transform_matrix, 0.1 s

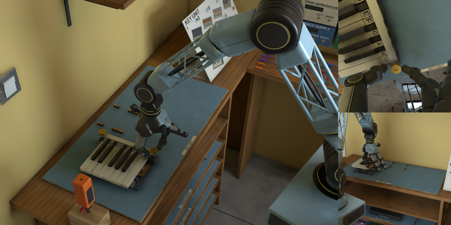R 626 234 80, 0 0 -100, -12 -99 0, 33, tips 0 -29 176, 30 124 157, 0 27 178, -30 124 157. Camera -124 1021 1223, 49 -57 -67, -76 -65 0
matrix: 0.993 -0.121 -0.003 0.626 -0.121 -0.993 -0.004 0.234 -0.003 0.004 -1.000 0.080; gripper: 0.033; thumb: 0.000 -0.029 0.176; index: 0.030 0.124 0.157; middle: 0.000 0.027 0.178; ring: -0.030 0.124 0.157

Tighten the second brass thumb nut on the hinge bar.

matrix: 0.995 -0.095 -0.003 0.626 -0.095 -0.995 -0.004 0.234 -0.003 0.005 -1.000 0.081; thumb: 0.000 -0.030 0.176; index: 0.030 0.123 0.157; middle: 0.000 0.028 0.178; ring: -0.030 0.124 0.158
